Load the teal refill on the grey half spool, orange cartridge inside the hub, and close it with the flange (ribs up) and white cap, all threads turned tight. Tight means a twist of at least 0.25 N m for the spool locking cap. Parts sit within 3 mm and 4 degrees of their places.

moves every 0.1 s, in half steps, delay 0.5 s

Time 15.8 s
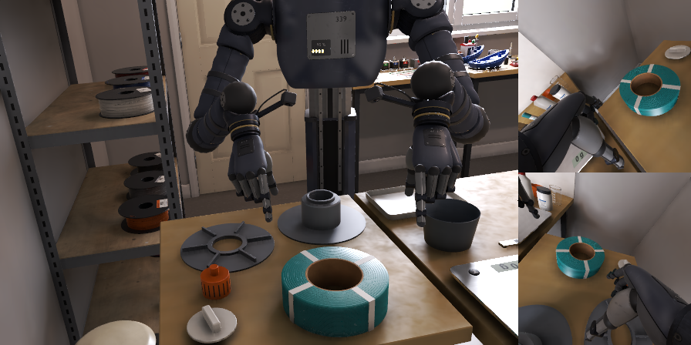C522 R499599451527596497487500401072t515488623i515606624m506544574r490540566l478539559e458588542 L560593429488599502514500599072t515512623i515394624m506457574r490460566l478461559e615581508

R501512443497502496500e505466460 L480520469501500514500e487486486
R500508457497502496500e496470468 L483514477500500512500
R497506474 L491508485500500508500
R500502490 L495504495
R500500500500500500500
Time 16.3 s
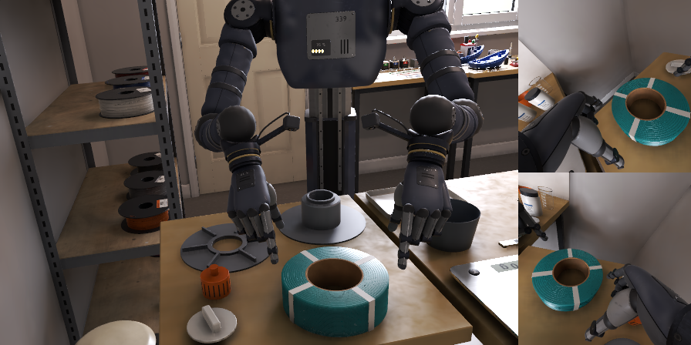C522 R500604425531595496487501401072t515488623i515606624m506544574r490540566l478539559e467581526 L549603414475597504514499599072t515512623i515394624m506457574r490460566l478461559e609576502

R500498500
hold
hold
hold
hold
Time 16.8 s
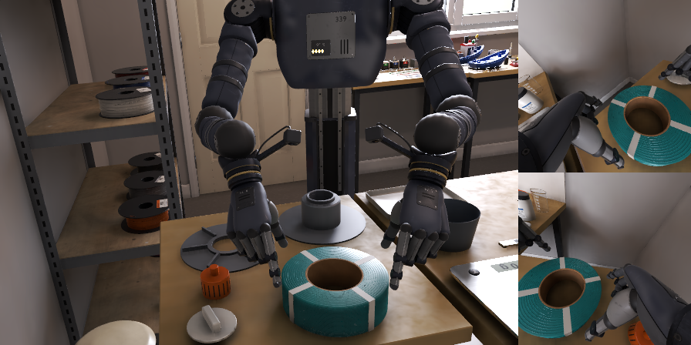C522 R501606415534594495486500401072t515488623i515606624m506544574r490540566l478539559e468575519 L545606409466594505514500599072t515512623i515394624m506457574r490460566l478461559e606573499

R504508501 L498508500
R506520501 L494520499
R508534498 L492536500
R506544499 L494544499
R504546499 L496546501
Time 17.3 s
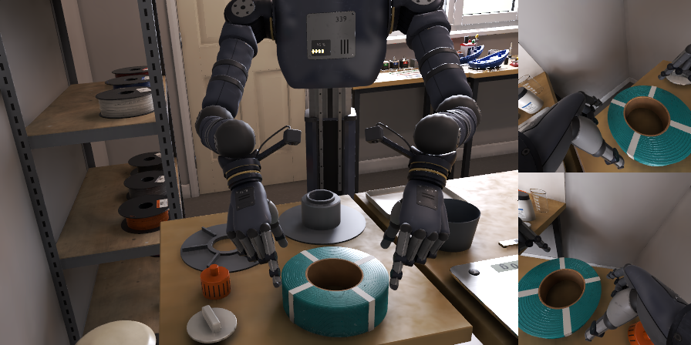C522 R501606415534594495486500401072t515488623i515606624m506544574r490540566l478539559e468575519 L545606409466594505514500599072t515512623i515394624m506457574r490460566l478461559e606574499

R502542500 L496540501
R502532500 L498532500500500500500
R502524502 L498524500
R508512498 L494512501
R514504497 L486504503
